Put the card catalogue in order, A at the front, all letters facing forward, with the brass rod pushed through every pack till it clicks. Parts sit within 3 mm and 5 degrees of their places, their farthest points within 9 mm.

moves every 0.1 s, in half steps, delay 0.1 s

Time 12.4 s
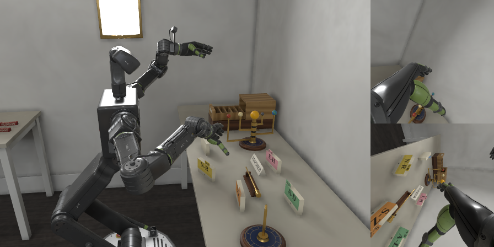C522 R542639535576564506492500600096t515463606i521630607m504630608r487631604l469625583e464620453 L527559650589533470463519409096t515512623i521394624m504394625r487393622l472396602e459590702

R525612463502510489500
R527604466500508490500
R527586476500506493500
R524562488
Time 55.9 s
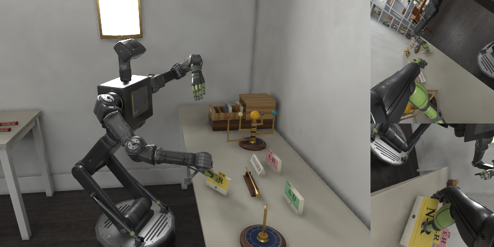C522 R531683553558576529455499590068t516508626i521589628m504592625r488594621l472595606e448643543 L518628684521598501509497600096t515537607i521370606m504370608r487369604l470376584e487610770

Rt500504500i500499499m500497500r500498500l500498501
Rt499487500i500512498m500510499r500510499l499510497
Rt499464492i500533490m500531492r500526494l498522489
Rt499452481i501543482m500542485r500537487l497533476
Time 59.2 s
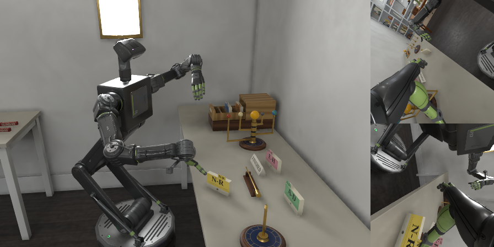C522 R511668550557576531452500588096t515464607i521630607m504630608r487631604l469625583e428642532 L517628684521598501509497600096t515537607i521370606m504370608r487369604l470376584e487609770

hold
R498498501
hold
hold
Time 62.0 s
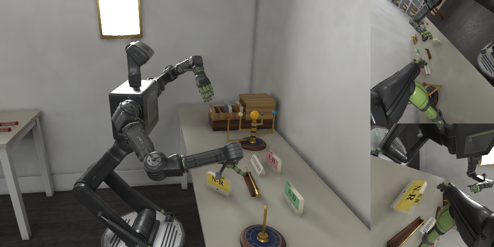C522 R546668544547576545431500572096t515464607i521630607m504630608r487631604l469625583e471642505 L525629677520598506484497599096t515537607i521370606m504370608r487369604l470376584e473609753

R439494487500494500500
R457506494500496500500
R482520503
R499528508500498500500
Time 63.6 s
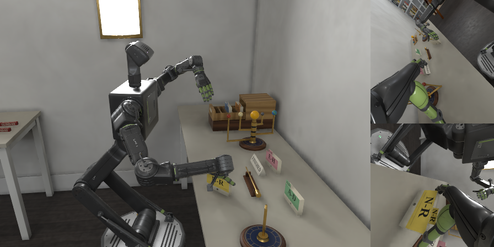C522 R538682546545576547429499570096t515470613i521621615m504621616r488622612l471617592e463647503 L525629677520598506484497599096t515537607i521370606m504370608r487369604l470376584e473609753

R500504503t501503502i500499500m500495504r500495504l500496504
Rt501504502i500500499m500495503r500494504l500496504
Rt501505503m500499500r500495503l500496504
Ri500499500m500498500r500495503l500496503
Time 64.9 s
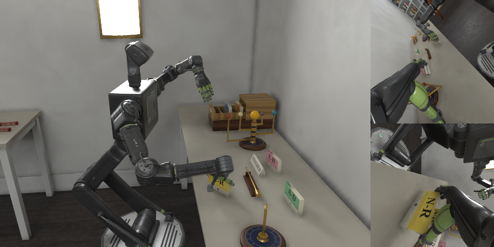C522 R539683547546576546429500571096t514480618i521617617m504615621r488610620l473604602e464648503 L524628677520598506484497599096t515537607i521370606m504370608r487369604l470376584e473609753

R503454505
R512418516500504500500t497510503
R520392528500512500500
R525380539500522500500
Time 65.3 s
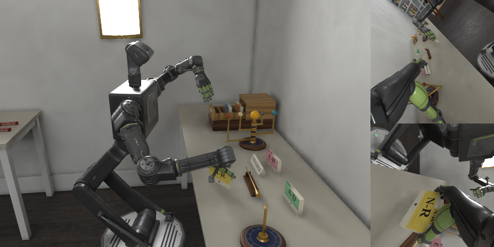C522 R541670549546576545431499572096t516481619i521617617m504615621r488610620l473604602e466645503 L525628677520598506484497599096t515537607i521370606m504370608r487369604l470376584e473609753

R531380547500530500500e525460497
R534382552499536498500t495509503i500489505m501488503e530460501
R537384555499538498500e539462509
R541388561502538499500e551458520
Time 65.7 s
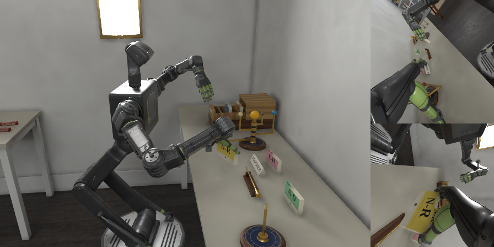C522 R548645559556577532450500586096t515480619i522617618m504615621r488610620l473604602e472637503 L525629677520598506484497599096t515537607i521370606m504370608r487369604l470376584e473609753

R546396568502538499500e556452527
R552406576499538498500
R558418581499538498500
R561436586502536499500
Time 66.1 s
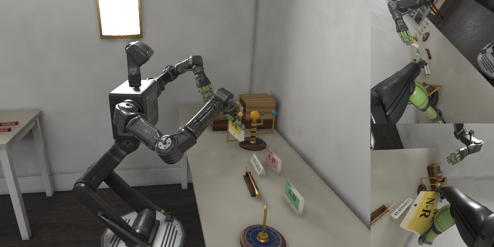C522 R560623574562577515476500597096t513479619i522617618m504615621r488610620l473604602e485627509 L525628677520598506484497599096t515537607i521370606m504370608r487369604l470376584e473609753

R561456582502534499500t499510503i498489504
R549476566500526497500
R532490546500518497500
R516496523502510499500
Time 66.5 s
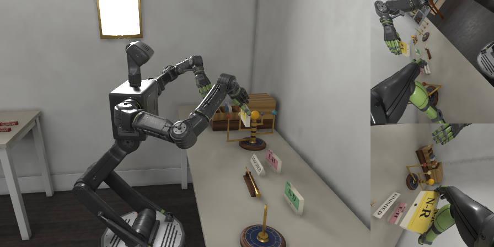C522 R572615591565576502498500600096t514480619i522617618m504615621r488610620l473604602e497618522 L525629677520598506484497599096t515537607i521370606m504370608r487369604l470376584e473609753

R506498505500504500500
Rt498508502
R497498500
hold
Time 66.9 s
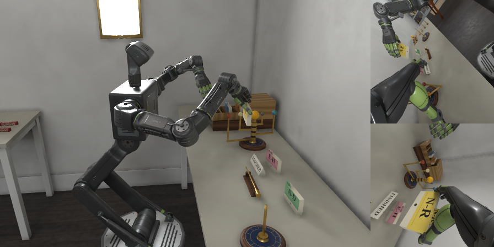C522 R574615592564577499501500600096t514480619i522617618m504615621r488610620l473605602e500617525 L524628677520598506484497599096t515537607i521370606m504370608r487369604l470376584e473609753

R497498500
Rm501487503 B500500501
B500504508
B500510521
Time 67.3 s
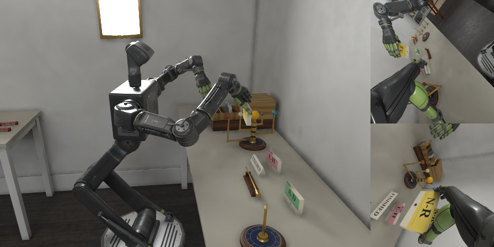C522 R574615593564576500501500600096t515481619i522617618m504615621r488610620l473605602e500617526 L524628677520598506484497599096t515537607i521370606m504370608r487369604l470376584e473609753

B500518536
B499524549
B499530559
B498533566
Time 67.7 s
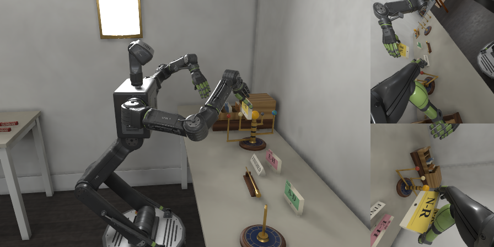C522 R577615618564577508489500599096t515481619i522617618m504615622r488610620l473605602e510617540 L518628696519598509472497596096t515537607i521370606m504370608r487369604l470376584e461609763

B498535570
B498535571
B498533569
B498530563
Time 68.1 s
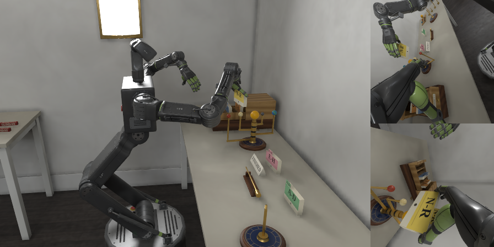C522 R576615665561577521468500595096t515481619i522617618m504615622r488610620l473605602e527617573 L502629729517598512453497588096t515537607i521370606m504370608r487369604l470376584e432609781

B499526553
B500520540
B500513527
B500506513
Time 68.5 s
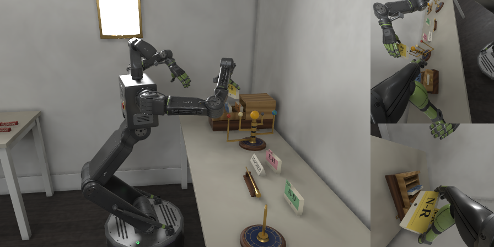C522 R569615697557576529454500589096t515481619i522617618m504615622r488610620l473605602e535617601 L486629749515598514440497580096t515537607i521370606m504370608r487369604l470376584e408609791

hold
hold
hold
hold
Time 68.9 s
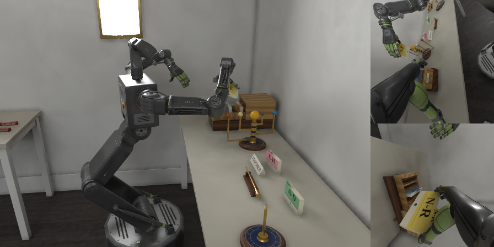C522 R569615698557576530453500588096t515481619i522617618m504615622r488610620l473605601e536617604 L485628749514598515439497579096t515537607i521370606m504370608r487369604l470376584e404609792

hold
hold
hold
hold
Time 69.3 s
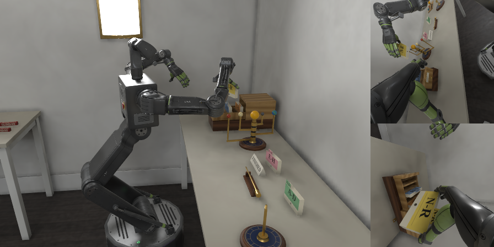C522 R568615699557577530453500588096t515481619i522617618m504615622r488610620l472606601e536617605 L485629750514598515439497579096t515537607i521370606m504370608r487369604l470376584e404609792

R502504516500502500500i499488504m501486503
R506514543500508500500
R509526575500518500500
R514534598502528499500
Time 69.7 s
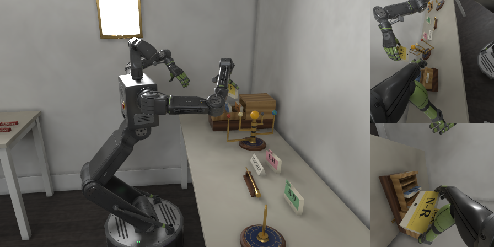C522 R570618705558577528457500590096t515481619i522616618m504615622r488610620l472606601e536617609 L485628750514598515439497579096t515537607i521370606m504370608r487369604l470376584e404609792

R515538614502534499500
R517540618500536497500
R516540612500534497500
R515540597502530499500e464482604 Le500500500
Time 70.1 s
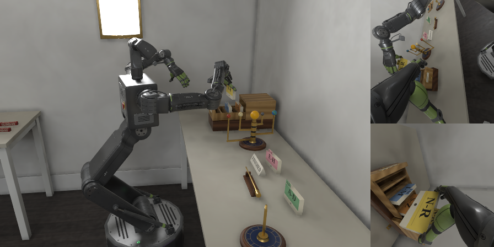C522 R574627730563577512481500598096t515481619i522616618m504615622r488610620l472606601e534616630 L485629750514598515439497579096t515537607i521370606m504370608r487369604l470376584e404609792

R515540566502518499500e471480570
R516536533500508497500e482490540
R513522511502504499500e490498517
R504508499e497494502
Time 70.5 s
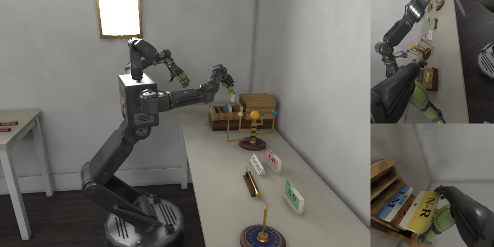C522 R577636743564577504493501600096t515481619i522616618m505615622r488610620l472606601e527612646 L485629750514598515439497579096t515537607i521370606m504370608r487369604l470376584e404609792

R500500497
hold
hold
hold
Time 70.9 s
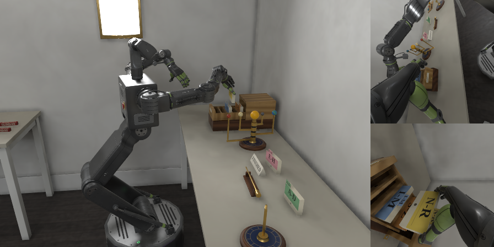C522 R578637743564577504493500600096t515481619i522616618m505615622r488610620l472606601e527612647 L485628750514598515439497579096t515537607i521370606m504370608r487369604l470376584e404609792

R505518497502496499500i499487505e501508494
R513540494503492500500e505508489
R517552493504492502500e506514491
R518552494503492500500e502516496
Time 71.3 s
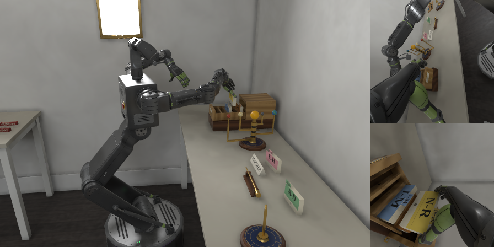C522 R580643743564577508490499599096t515481619i522616618m505615622r488610620l472606601e528613645 L485628750514598515439497579096t515537607i521370606m504370608r487369604l470376584e404609792

R511548495503494500500
R502534496
R498526497
R498528497
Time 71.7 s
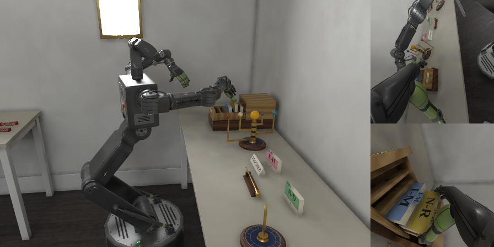C522 R582653743563577511486497599096t515481619i522616618m505615622r488610620l472606601e529617644 L485629750514598515439497579096t515537607i521370606m504370608r487369604l470376584e404609792

R499534498
R498538497
R498534497 L499498498
R498526497
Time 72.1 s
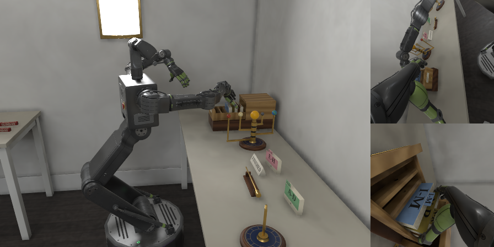C522 R582661743563577511487497599096t515480619i522616618m504615622r488610620l472606601e528621644 L485629750514598515439497579096t515537607i521370606m504370608r487369604l470376584e404609792

hold
R498504497
R500504497500498500500
hold
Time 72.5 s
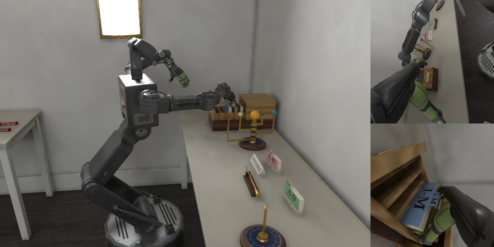C522 R582663743564576511487497599096t514480618i521616618m504615622r488610620l472606601e528623644 L485628750514598515439497579096t515537607i521370606m504370608r487369604l470376584e404609792

hold
R498502497t500506502i499490504m501490502
R498500497t499502501i500497502m500497501l500501500
Rt500499499i500501499m500501499r500501499l500501499
R495496496t500497499i500503498m500503498r500504498l500503498
R488480494t500495497i500504496m500504496r500506496l500505496
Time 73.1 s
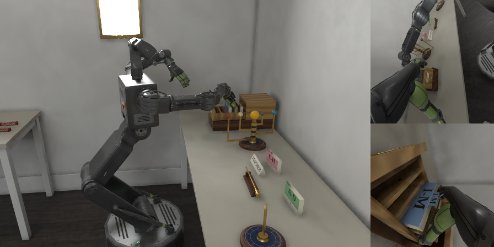C522 R582663743563577510487498599096t515479618i521618617m504617621r488610619l472607600e528623645 L485629750514598515439497579096t515537607i521370606m504370608r487369604l470376584e404609792

R482456488t502487491i500513489m500516485r500518487l497518482
R476424470t500486487i500512489m500515485l497516484e519456462
R479404446t500492492i500507494m500509491r500512491
R492410420499500498500t499497496m500501499r500505495l499504495
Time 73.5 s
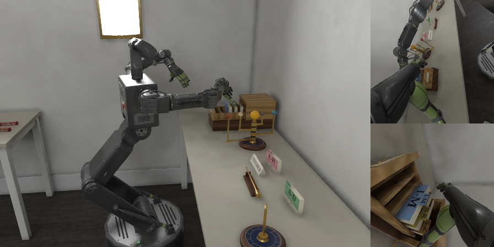C522 R578651739564576511486497599096t515465608i521630607m504631607r488628608l470623586e531618639 L485629750514598515439497579096t515537607i521370606m504370608r487369604l470376584e404609792

R509430398499500498500l500501499
R519452381499500498500
R520468370500500497500
R520480366500498497500e499494378
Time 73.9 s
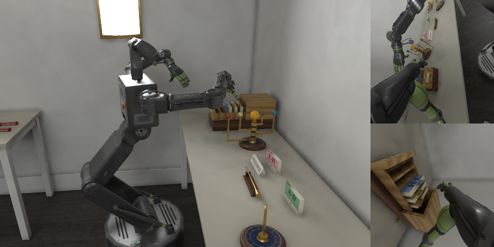C522 R580638717565575511486498599096t515464606i521630607m504631608r488631604l469625583e535611619 L485628750514598515439497579096t515537607i521370606m504370608r487369604l470376584e404609792

R521488364
R521492364499500498500
R521494364499500496500
R523496363
